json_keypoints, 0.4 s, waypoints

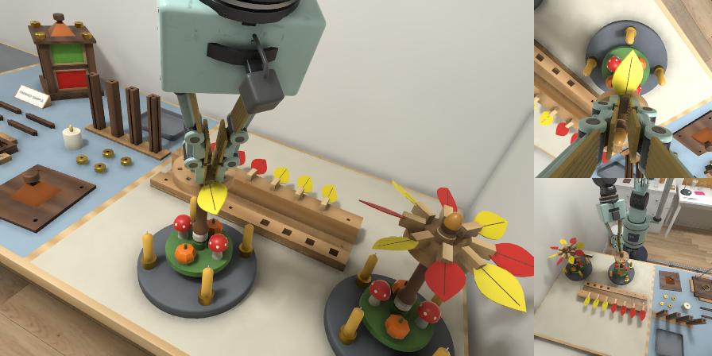R 629 -40 255, 29 24 -93, -65 76 0, 11. Camera 303 -232 512, 77 26 -58, 42 -90 15
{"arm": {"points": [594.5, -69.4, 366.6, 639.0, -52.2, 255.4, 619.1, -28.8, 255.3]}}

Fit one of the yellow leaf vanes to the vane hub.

{"arm": {"points": [594.5, -69.3, 364.6, 643.9, -58.0, 253.4, 614.1, -22.8, 253.3]}}
